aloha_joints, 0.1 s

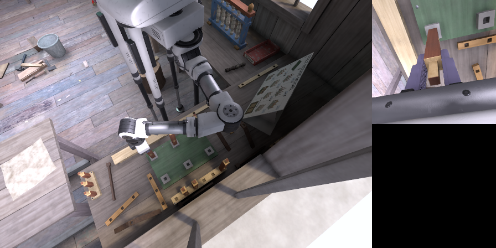R joints 12 92 88 119 -93 -90 -32, 375 -403 187, 0 0 -100, 99 -16 0, 23. Torso joints 670. Base. Camera 721 -387 956, -36 24 -90, 66 75 -6
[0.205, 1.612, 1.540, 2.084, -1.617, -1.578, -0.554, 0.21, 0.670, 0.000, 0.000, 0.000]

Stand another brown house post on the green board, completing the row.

[0.205, 1.609, 1.544, 2.084, -1.613, -1.576, -0.554, 0.00, 0.670, 0.000, 0.000, 0.000]
